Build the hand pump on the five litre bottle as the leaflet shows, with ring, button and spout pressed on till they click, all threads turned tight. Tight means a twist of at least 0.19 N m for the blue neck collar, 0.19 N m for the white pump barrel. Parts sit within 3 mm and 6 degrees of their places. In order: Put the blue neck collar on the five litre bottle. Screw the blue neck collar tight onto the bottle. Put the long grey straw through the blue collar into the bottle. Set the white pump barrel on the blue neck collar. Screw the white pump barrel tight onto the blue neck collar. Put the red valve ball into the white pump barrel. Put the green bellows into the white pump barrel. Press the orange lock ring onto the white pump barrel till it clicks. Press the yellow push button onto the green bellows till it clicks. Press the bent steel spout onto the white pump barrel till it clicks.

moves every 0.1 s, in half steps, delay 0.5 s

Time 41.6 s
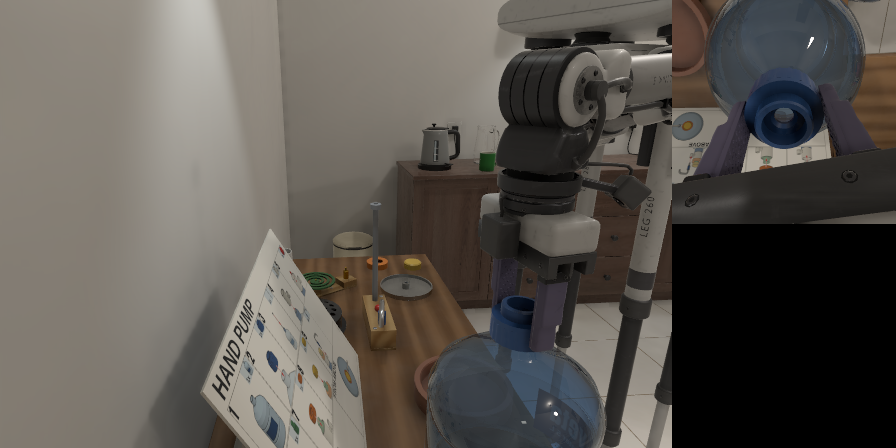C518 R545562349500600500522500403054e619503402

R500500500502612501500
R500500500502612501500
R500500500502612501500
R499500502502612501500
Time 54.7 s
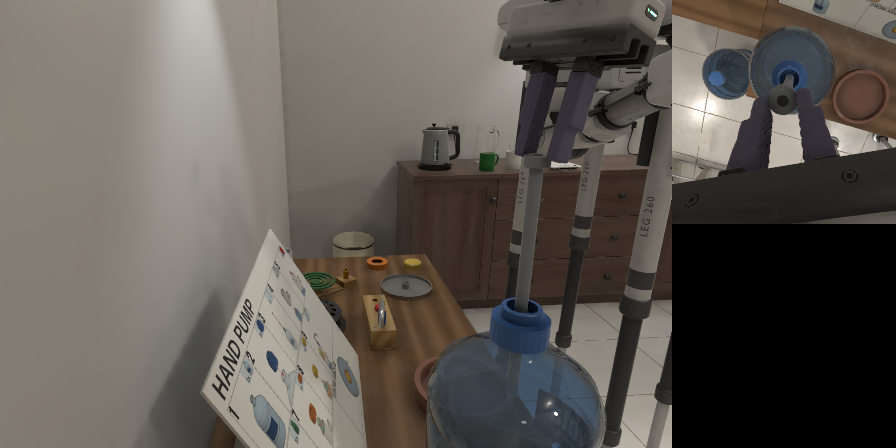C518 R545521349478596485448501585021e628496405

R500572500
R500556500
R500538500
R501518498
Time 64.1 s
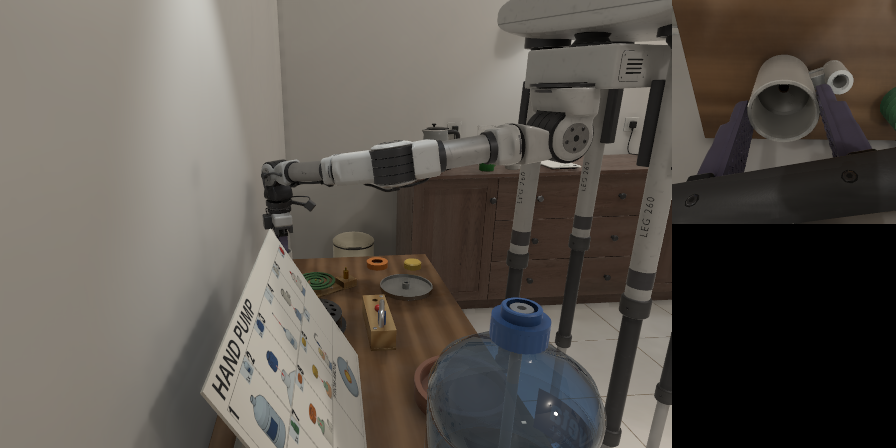C518 R460615533500600500529500404050e528542475

R504470495500494500500
R507438488500484500500
R515418466500474500500
R524416448500466500500
R532424431500462500500e522464414
R537432420501462498500e531472408
R539444414501462498500
R541448413500462500500
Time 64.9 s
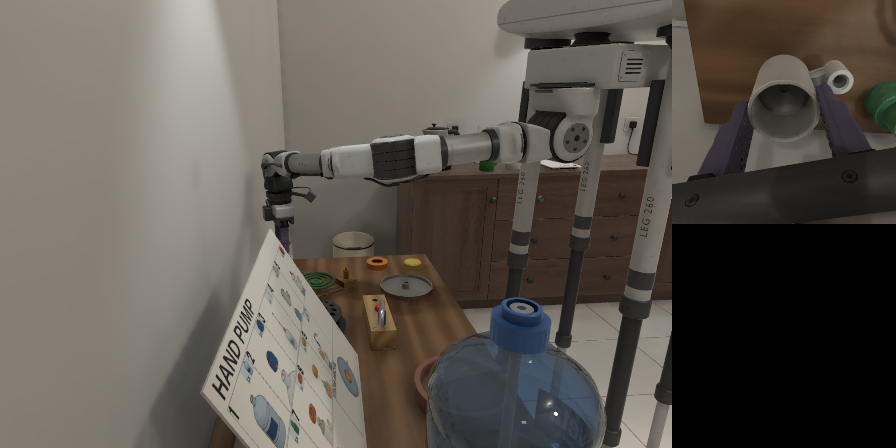C518 R462605530500600500539500408050e529536469

R543456410498462499500
R544454408500462497500
R544456408501462498500
R544456408500460500500
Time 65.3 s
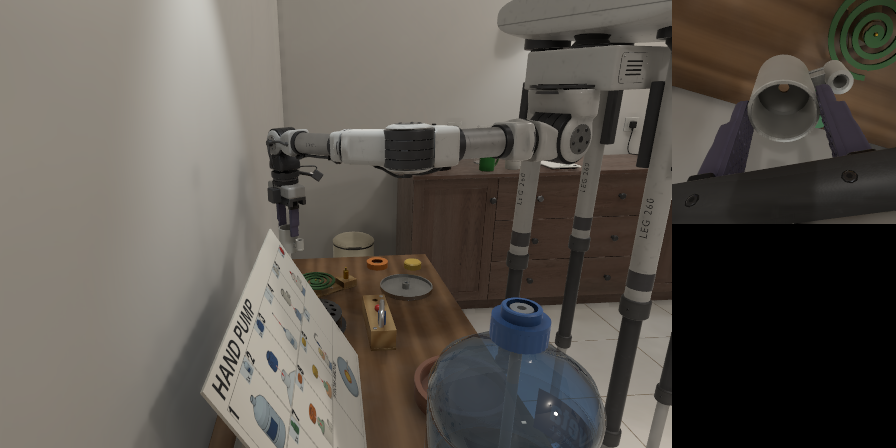C518 R469590514499600501563501423050e535529450

R541456408500460500500
R541456408498462499500
R543456410500462497500
R543456410501462498500
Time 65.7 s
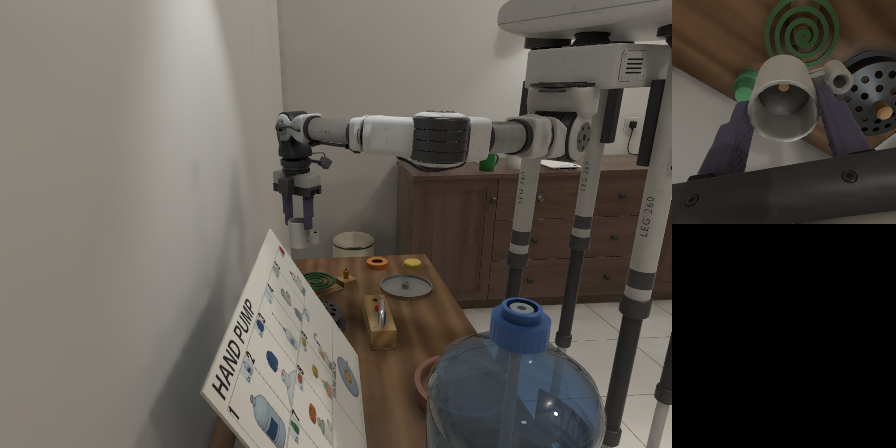C518 R477582497499600501580501441050e543525437

R543456410500462500500
R544456408498462499500
R544458408498462499500
R541458408500462500500e571486466
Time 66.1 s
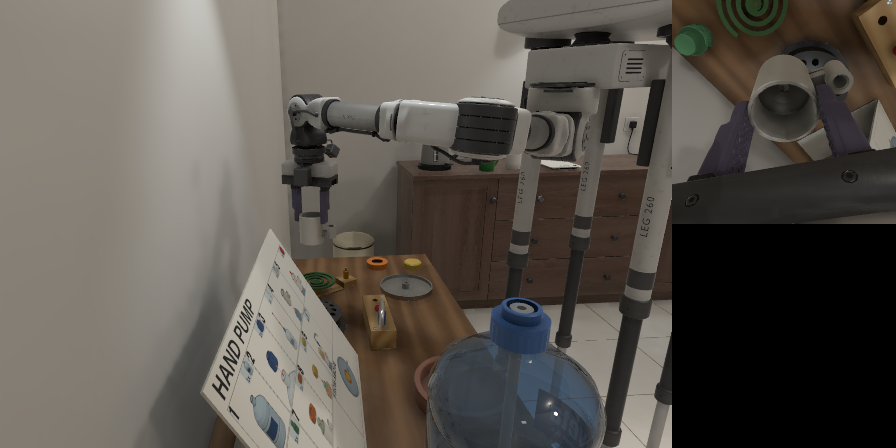C518 R486572477499600500594501466050e556519422

R543456410500462500500
R543456410501462498500
R543456410500462500500
R544458408500462500500
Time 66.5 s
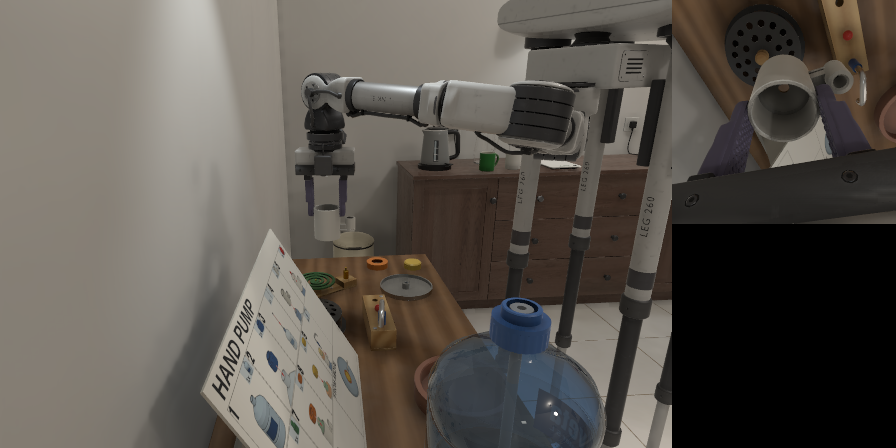C518 R496562455499600500600501498050e575513410

R544460408498462499500
R544462408500462497500
R544466405500462500500
R545470404500462500500
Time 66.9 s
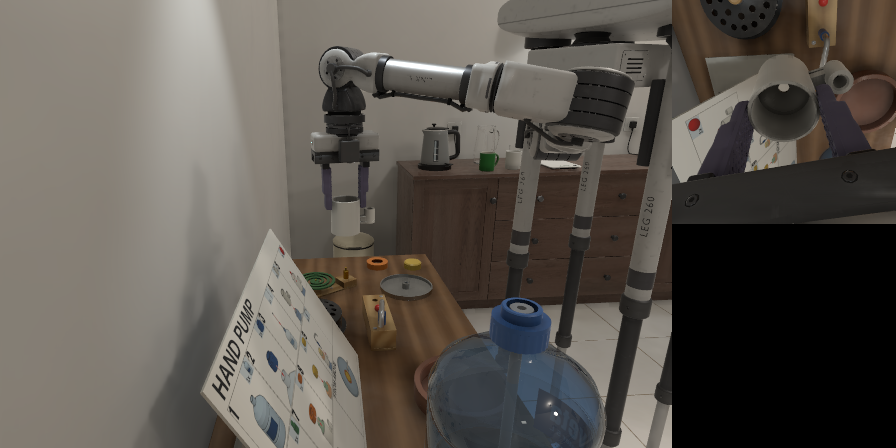C518 R505552435499600501597501526050e590509404

R545476404500462500500
R545478404498462499500
R546484402498462499500
R548486403500462500500
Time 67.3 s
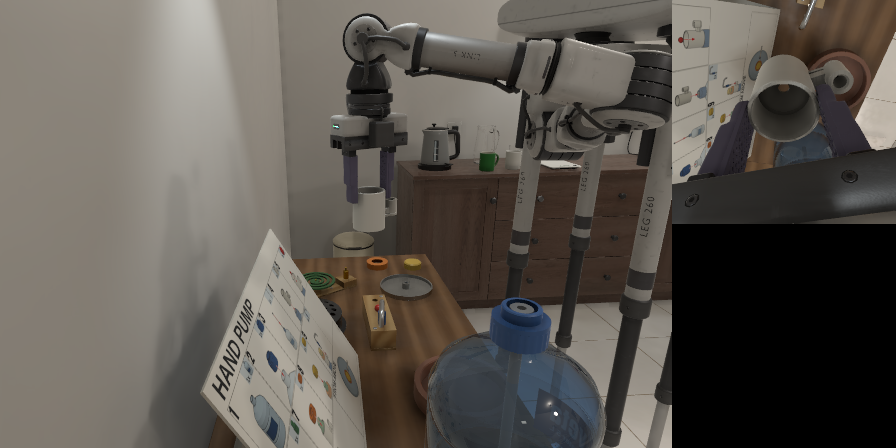C518 R514544415499600501586500552050e602505402

R546492402500462500500
R546496402498462499500
R547500400498462499500
R546502402500462500500
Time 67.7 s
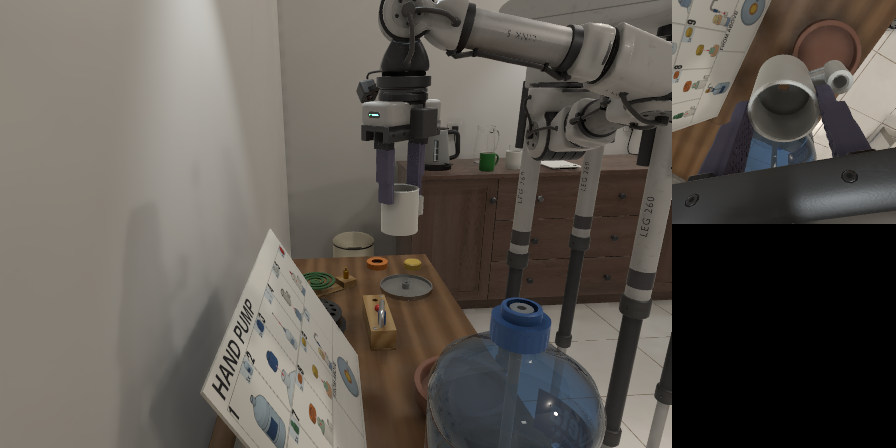C518 R523540394500600500568500574050e612503402

R546504402500462500500
R545504404498462499500
R540504417498468499500
R531502436498476499500
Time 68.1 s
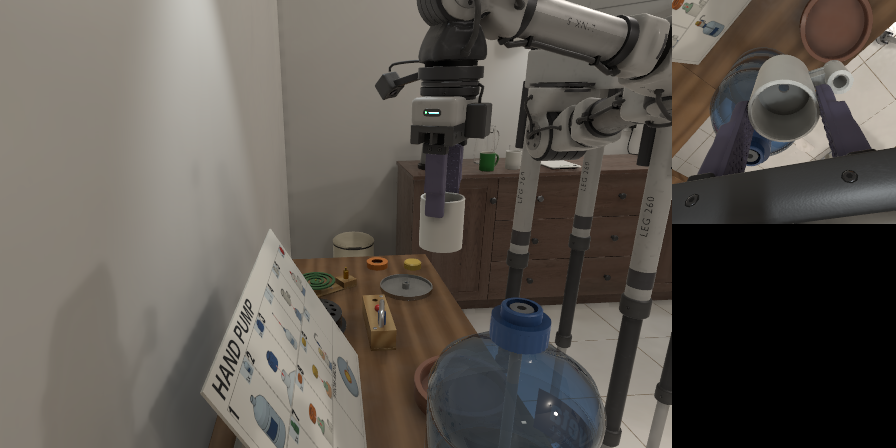C518 R532538376500600500547500588050e616503402

R516502465497486500500
hold
R500500500500500500500
hold
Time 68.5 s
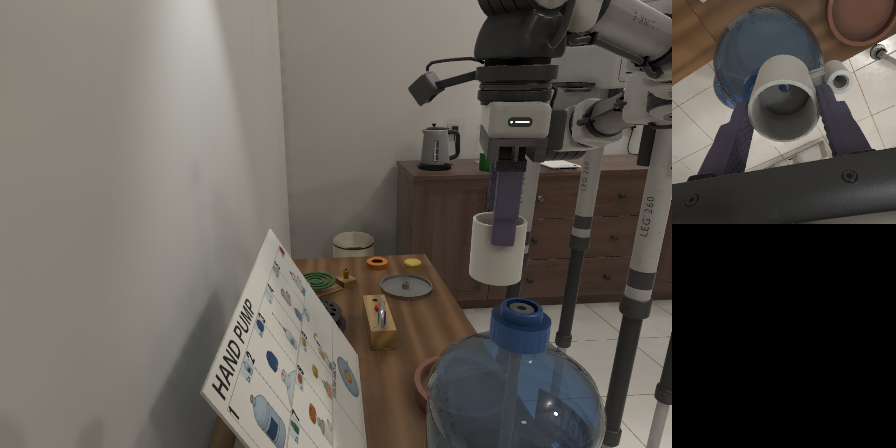C518 R543539353500600501518499598050e616503401

hold
R500510503
R500522503
R502526501
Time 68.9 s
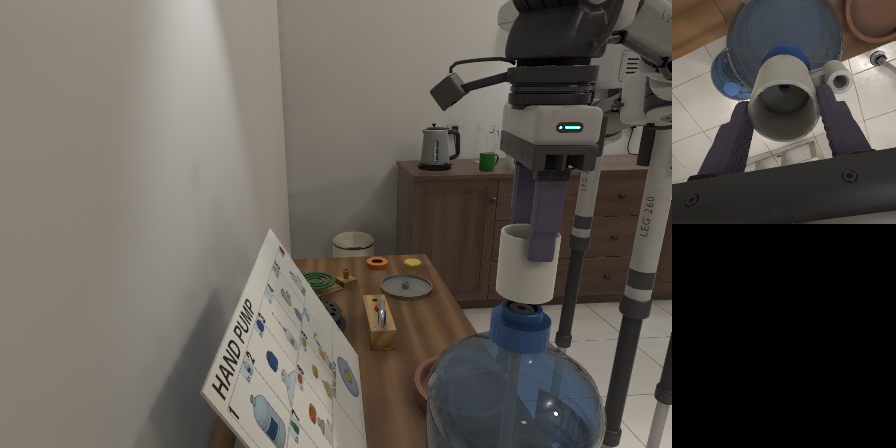C518 R545539348500600499512501599050e615504401

R500524500
R500514500
hold
hold
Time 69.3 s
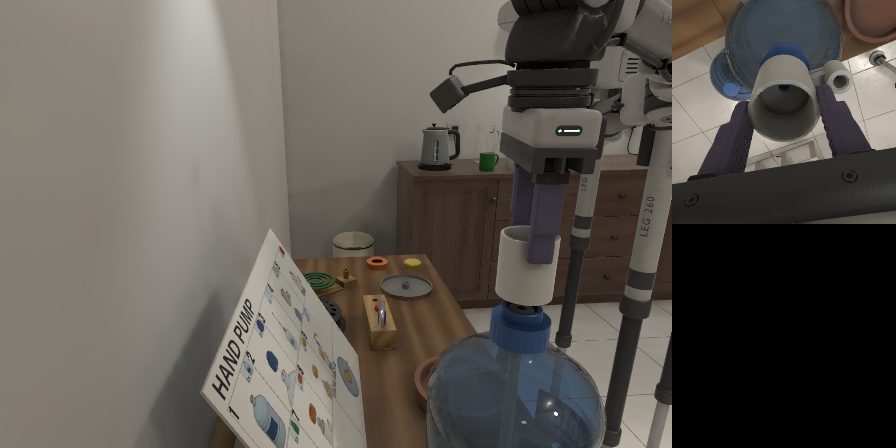C518 R545541349500600500512500599050e616505401

R500504500500540500500
R500504500500582500500
R498504499500600500500
R498502499500600500500
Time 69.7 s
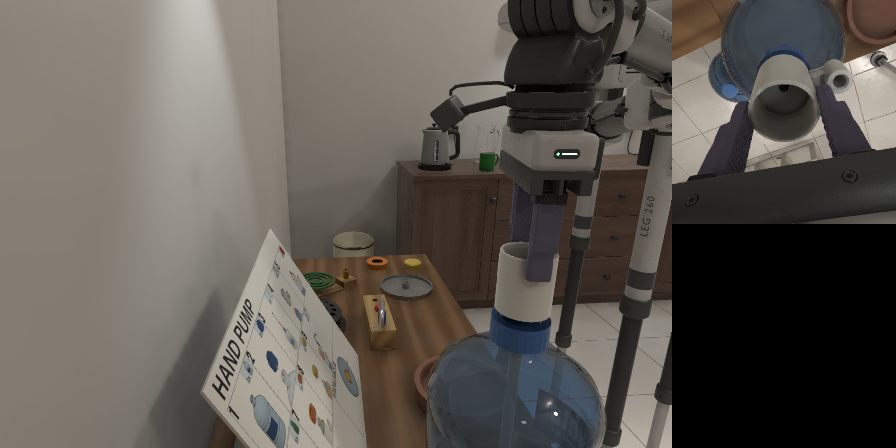C518 R545544349500600500512500599050e617506401

R498502499502600501500
R498502499502600501500
R500502500499600502500
R500502500499600502500
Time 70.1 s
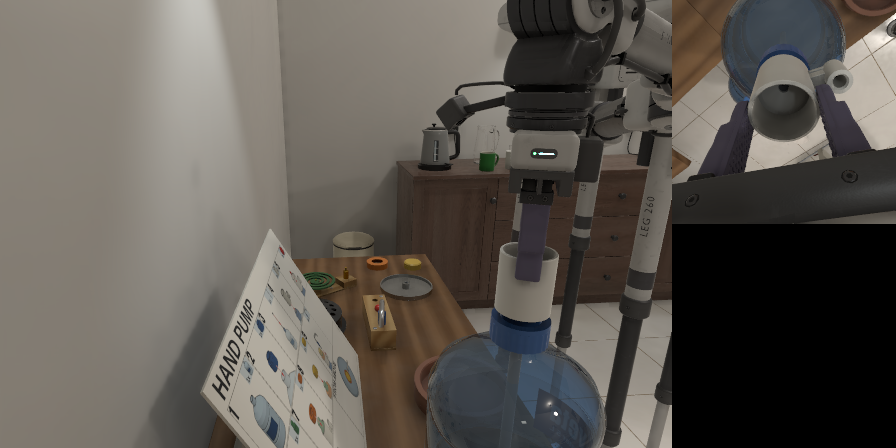C518 R545544349500600500556500583050e617507400

R498502499502598501500
R498502499502598501500
R500502500502600501500
R500502500500594503511
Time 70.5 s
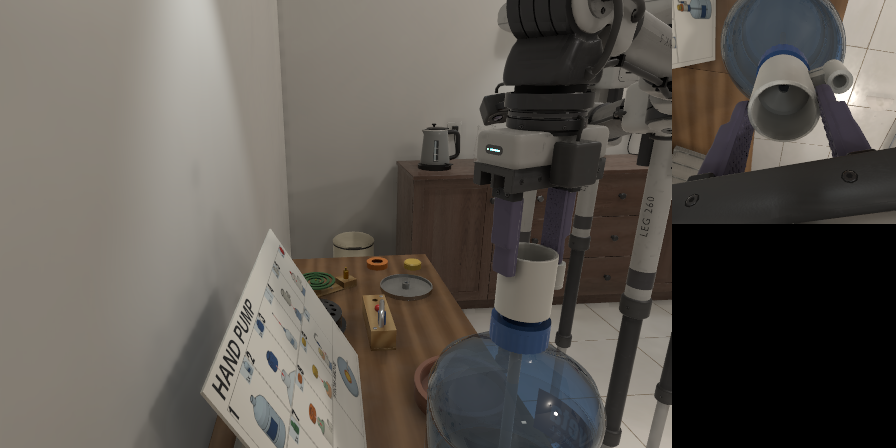C518 R545545349500600500597500524050e617508400

R500502500502558501500
R500502500502522501500
hold
hold
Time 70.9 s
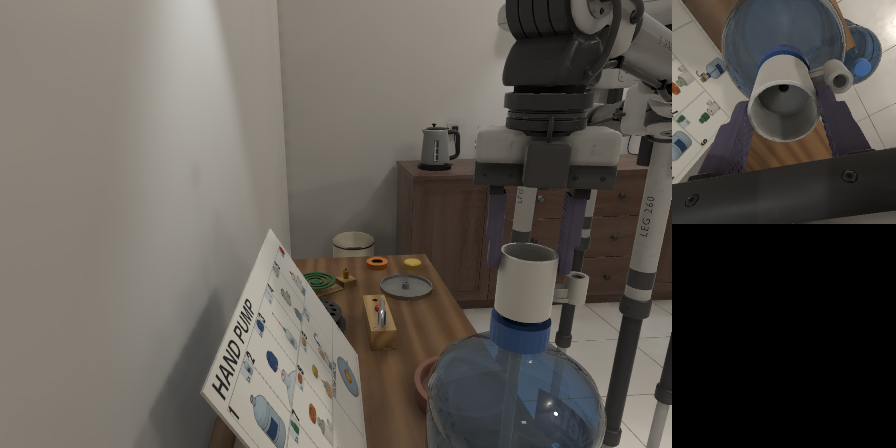C518 R545545349500600500589500454050e616509400

hold
R500498500500492500500
R500498500500454500500
R500500500500414500500
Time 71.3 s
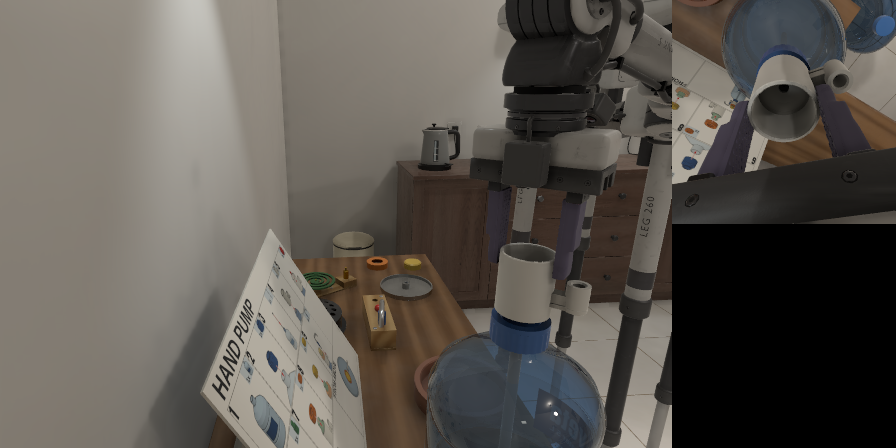C518 R545545349500600500573500432054e616509400

R500500500500394500500
R500500500500390500500
R500500500501388498500
R500500500501388498500
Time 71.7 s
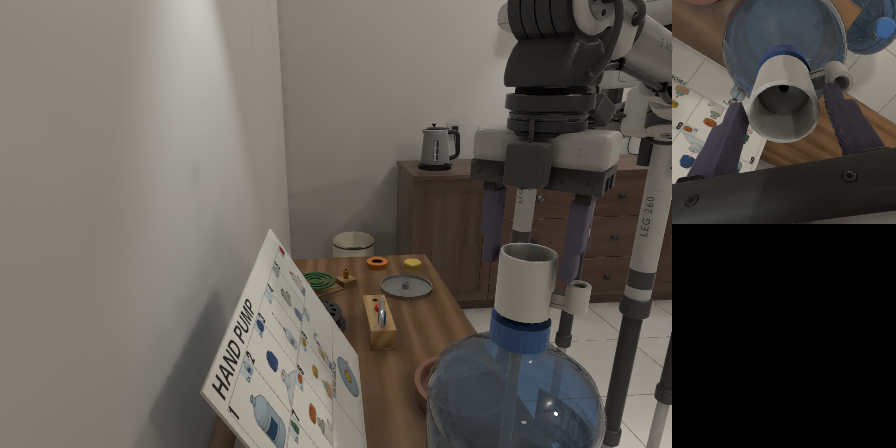C518 R545545349500600500577500436061e617510400

R500500500498390499500
R500500500498390499500
R500498500500390500500
R500500500500390500500
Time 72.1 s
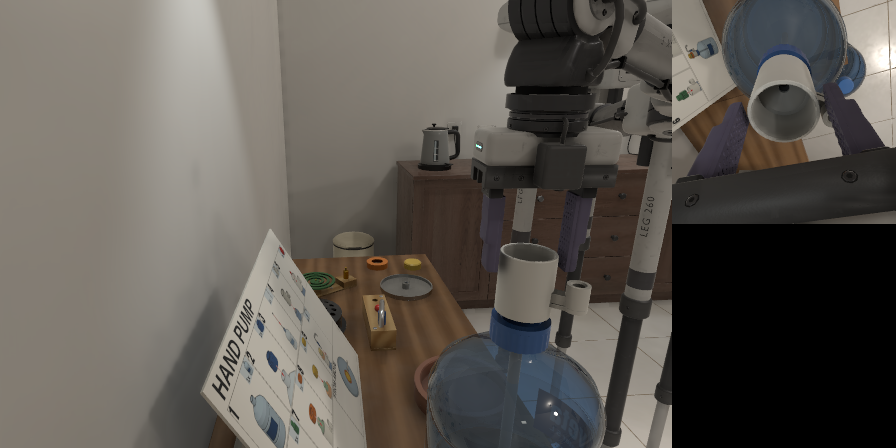C518 R545545349499600500600501508061e617508400

R500500500500390500500e500500500
R500500500500390500500
R500500500500390500500
R500500500500388500500
